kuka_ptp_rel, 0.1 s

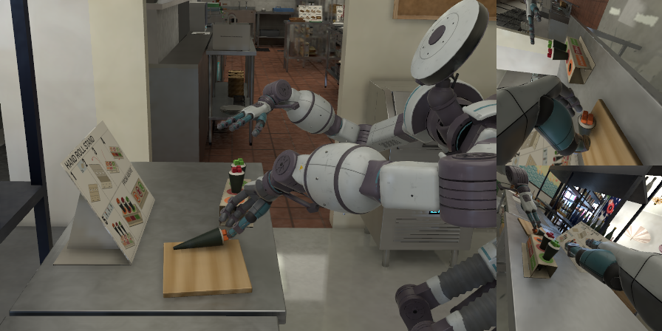R joints 62 59 -6 110 95 -64 -26, 720 -327 139, 27 32 -91, 58 70 42, 59, tips 89 108 107, 47 180 116, 8 194 121. L joints 146 66 -118 124 61 -30 -18, 738 214 77, 66 13 -74, -19 98 1, 52, tips 22 -22 153, 30 -94 154, 6 -94 155. Torso joints 282. Base. Camera 673 1485 660, 2 -95 -31, -100 -3 2

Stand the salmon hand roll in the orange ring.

R: PTP_REL {A1 0.06, A2 0.11, A3 0.05, A4 0.33, A5 -0.09, A6 0.01, A7 0.30}
R: GRIP(58.3)
L: PTP_REL {A1 -0.52, A2 -0.87, A3 -0.49, A4 -1.16, A5 -1.44, A6 0.36, A7 1.73}
L: GRIP(52.3)
